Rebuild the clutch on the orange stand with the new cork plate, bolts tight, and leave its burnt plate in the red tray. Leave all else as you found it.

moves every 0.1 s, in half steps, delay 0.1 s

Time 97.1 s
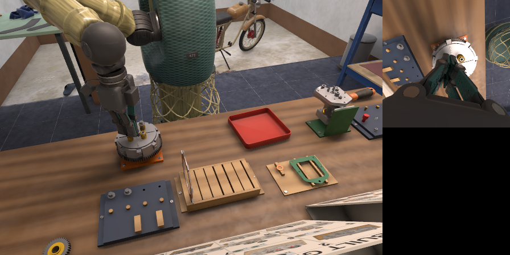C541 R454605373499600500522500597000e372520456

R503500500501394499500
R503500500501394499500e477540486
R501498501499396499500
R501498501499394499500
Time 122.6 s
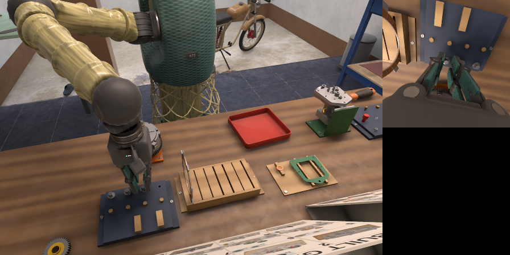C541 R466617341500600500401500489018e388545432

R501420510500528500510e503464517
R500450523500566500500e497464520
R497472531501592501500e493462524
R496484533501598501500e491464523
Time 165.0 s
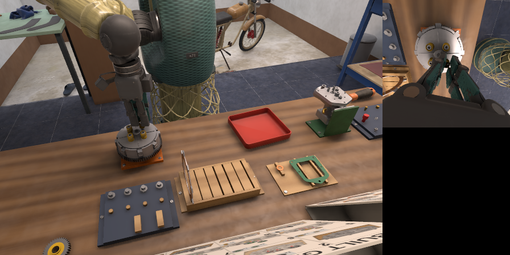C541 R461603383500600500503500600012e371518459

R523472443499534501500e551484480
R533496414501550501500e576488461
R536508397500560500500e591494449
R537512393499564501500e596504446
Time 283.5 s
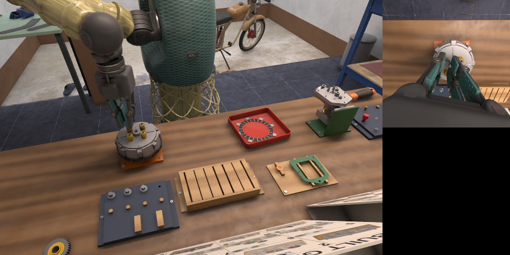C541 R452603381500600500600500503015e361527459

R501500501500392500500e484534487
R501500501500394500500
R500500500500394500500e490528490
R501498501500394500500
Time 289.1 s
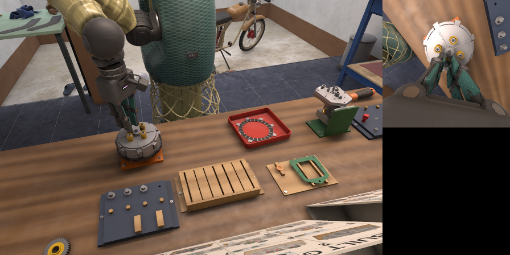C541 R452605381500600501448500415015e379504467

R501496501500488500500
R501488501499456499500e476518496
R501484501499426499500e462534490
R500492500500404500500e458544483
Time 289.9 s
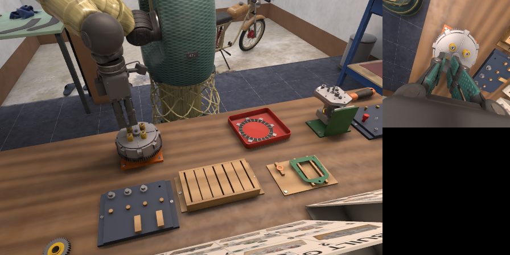C541 R452603381500600500546500411015e369515463

R501502501500394500500e473542484
R501500501499394499500
R501500501501394499500e477540486
R500498500501394499500
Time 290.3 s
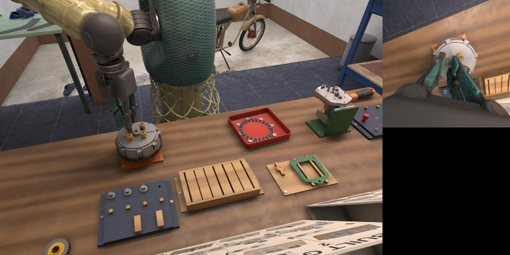C541 R452603381500600500596500472015e363524460

R501500499500394500500e484534487
R501500501499394499500
R501500501500394500500e486532489
R501500501500392500500
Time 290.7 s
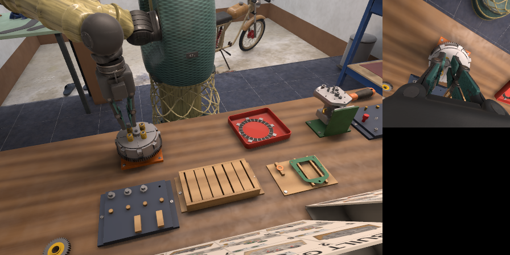C541 R452603381500600500587500549015e359532457

R500500500500394500500e490528490
R501500501500394500500
R501498501500394500500e492526491
R503500500500394500500
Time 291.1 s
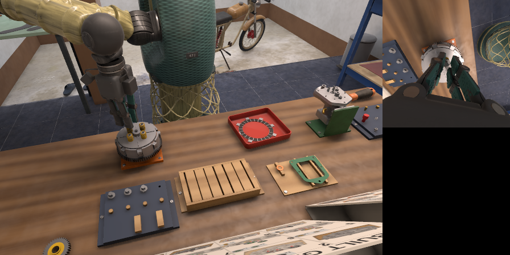C541 R452603381499600500525500597015e357538455

R500500500500394500500
R501500501501396499500e492524491
R501498501500396497500
R500500500499398499500e493522493
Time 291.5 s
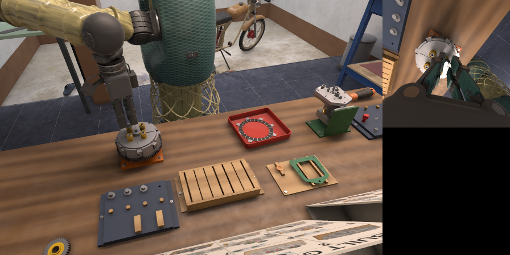C541 R452603381500600500448500586015e355543453

R501500501500400500500
R503502500500402500500e497520492
R503510500500408500500
R501514501500426500500
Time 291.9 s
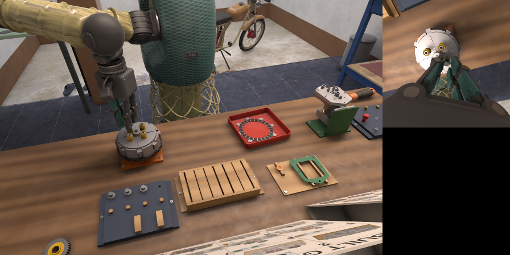C541 R452603381500600500404500527015e354547451

R501508501500460500500
R501502501500488500485
hold
hold
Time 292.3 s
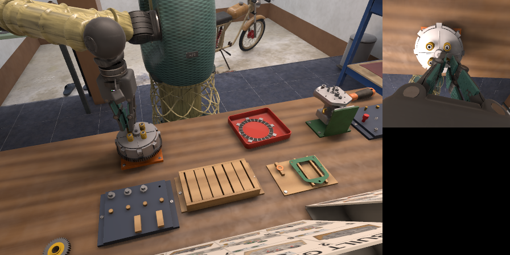C541 R452605381500600500400500501004e354549451

R500498500
hold
hold
R500498500500516500500
R500498500500534500500e499500501
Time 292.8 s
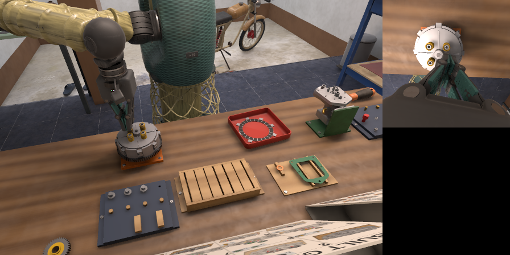C541 R452605381500600500400500502001e354549451

R501498501500552500500
R501498501499568501500
R501498501499586501500e504486504
R501498501500598500500
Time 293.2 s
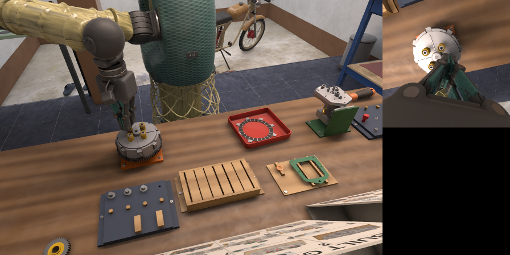C541 R452605381500600500408500538001e354547451

R500498500500602500500e506482506
R500498500501604501500
R501498501501604501500e506480506
R501498501499606501500
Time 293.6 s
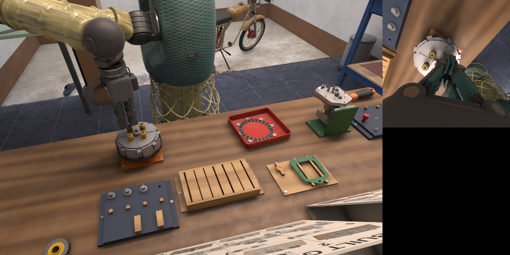C541 R452605381500600500459500591001e355543453

R501498501499606501500e507478507
R501498501501604501500
R501498501501604501500e510476507
R501498501500604500500
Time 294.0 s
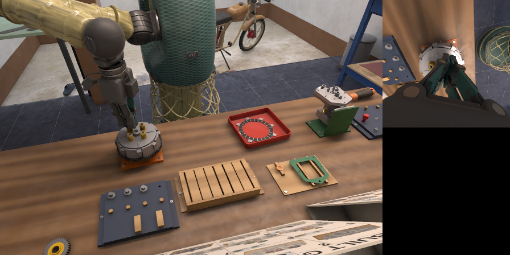C541 R452605381500600500536500593001e356539454

R501498501500604500500e510476507
R501498501501606501500
R501498501501606501500e514470509
R501498501500604503500
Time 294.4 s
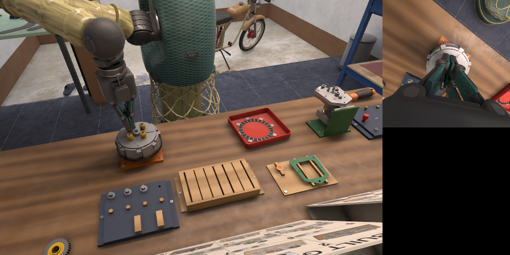C541 R452605382500600500592500540000e359533456

R500500500501600501500e516472510
R500498500500588500500
R500498500500572500500e511478509
R500498500499554501500
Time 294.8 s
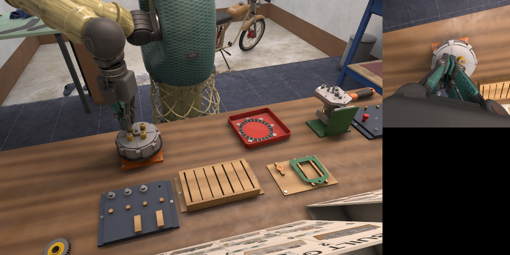C541 R452605382500600500595500469000e362527459

R500498500500538503500
R500498500500518500500
hold
hold
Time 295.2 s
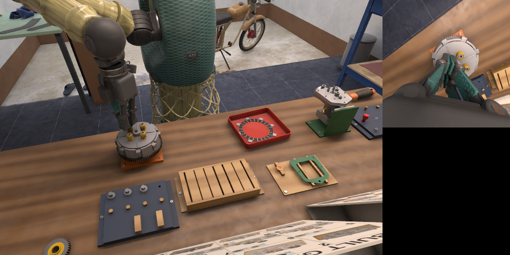C541 R452605382500600500582500443000e364523460

R500498500500512500500e501500499
R500498500500522500500
R500498500500526500500
R500498500499524501500
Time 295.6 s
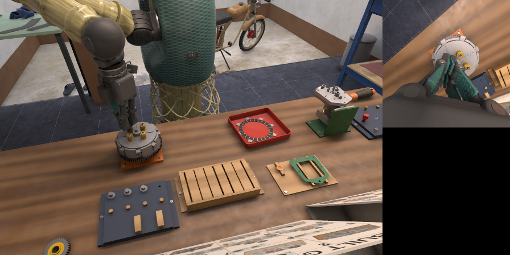C541 R452605382500600500577500436000e364523460

R500498500499516501500
hold
hold
R500498500500500500512
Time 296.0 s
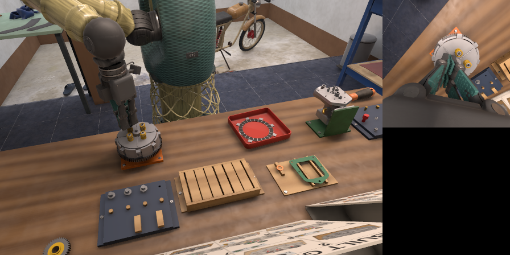C541 R452605382500600500569500428000e365521461

hold
hold
hold
R501498501e500504497
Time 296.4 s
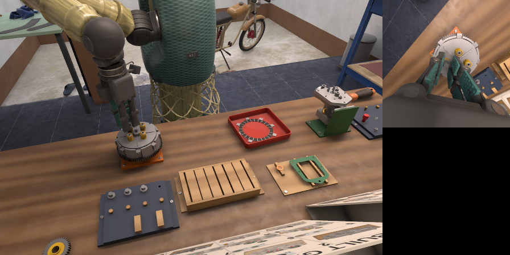C541 R452605382500600500569500428018e365521461

R501484501e499500501
R501470499500494500500e500496503
R506466489500468500500e503504494
R510474479500436500510e506516483
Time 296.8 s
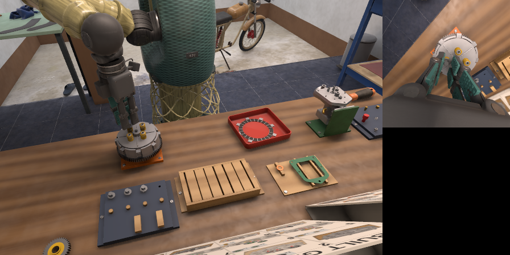C541 R452602381500600500570500429018e364521461

R511490469500414500500e506526472
R511500466500402500500e507532467
R513506465500400500500e509534466
R513506468500400500500e510534467
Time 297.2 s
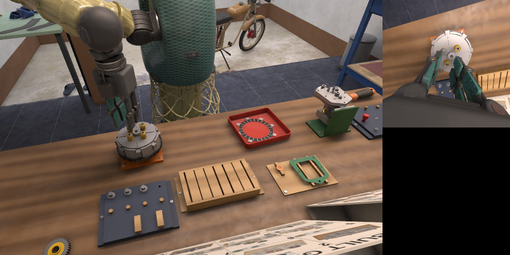C541 R454599375500600500598500481028e366526456

R513506468499400499500e511528472
R513506468499400499500e513528473
R513504465499400499500e514528472
R513504465499402499500e514528472
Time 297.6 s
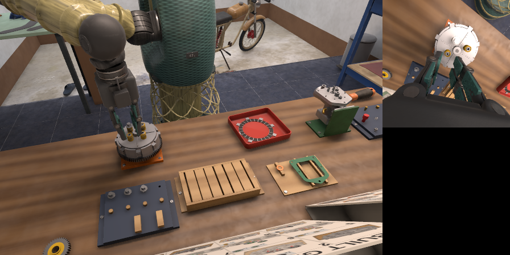C541 R457600368500600501585500553028e368533449

R513504468500402500500e516526473
R513506468497400500500e517526475
R513506468499400499500e518524476
R511504466500400500500e518524476
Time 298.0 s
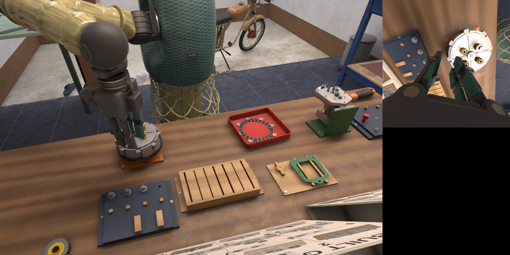C541 R460601360500600500526500597028e372538443

R511504466499402499500e518524476
R513506468499402499500e520524477
R513504468499400499500e521522479
R514504466497400500500e523522477
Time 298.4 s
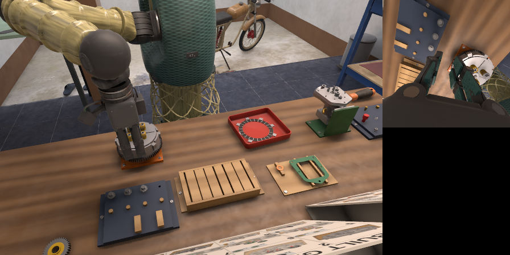C541 R462603353500600501454499589028e376544438

R514504466497402500500e523522477
R513506468500400500500e524522479
R511522469500404500500e521526479
R513544470499412499500e517536477
